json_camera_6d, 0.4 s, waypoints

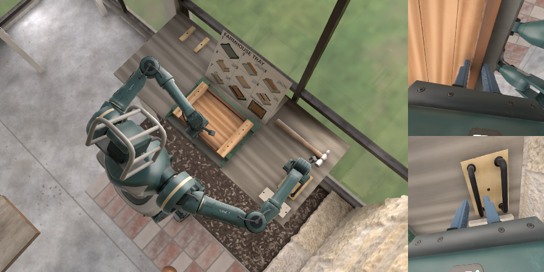R 413 184 1653, 6 27 96, 73 65 -23, 31. L -26 -16 1767, 7 28 96, -69 71 -16, 26. Base. Camera 1744, -6 -28 -96
{"right": {"position": [0.413, 0.184, 1.653], "rotation": [0.684, -0.711, 0.162, 0.727, 0.647, -0.230], "gripper": 0.031}, "left": {"position": [-0.026, -0.016, 1.767], "rotation": [0.724, 0.647, -0.239, -0.687, 0.709, -0.159], "gripper": 0.026}, "base": [0.000, 0.000, 0.000]}

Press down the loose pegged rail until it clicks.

{"right": {"position": [0.414, 0.184, 1.653], "rotation": [0.684, -0.711, 0.162, 0.727, 0.647, -0.230], "gripper": 0.031}, "left": {"position": [-0.028, -0.021, 1.751], "rotation": [0.724, 0.647, -0.239, -0.687, 0.710, -0.159], "gripper": 0.026}, "base": [0.000, 0.000, 0.000]}
